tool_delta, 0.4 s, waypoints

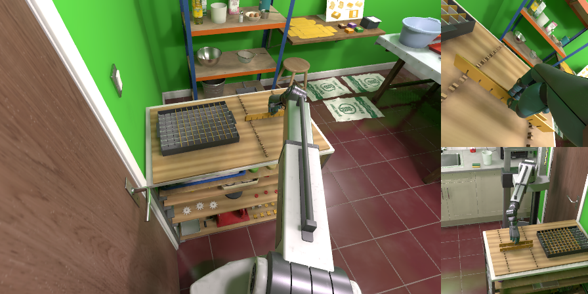R 263 725 832, -1 100 6, -23 -7 97, 0, tips 15 41 121, 24 54 121, 7 53 123, -8 29 69, -17 31 60. Base. Head -10 50. Camera 1673, 0 77 64, 100 0 0

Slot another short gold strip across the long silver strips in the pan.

R500502471t501514494i499494498m499491496r500500496l501500497 B500500500
